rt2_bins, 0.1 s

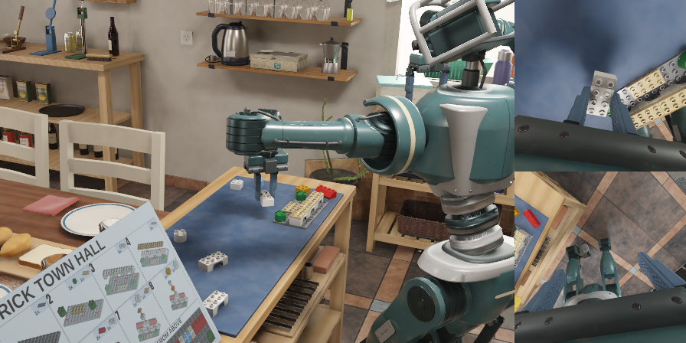R 322 -141 317, 0 0 -100, 0 -100 0, 110. L 370 349 75, 0 0 -100, -17 -98 0, 31. Base. Camera -1013 1104 722, 83 -44 -35, -46 -89 2

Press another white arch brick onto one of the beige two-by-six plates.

0 128 128 128 128 128 128 0 129 105 129 128 128 103 255 128 128 128
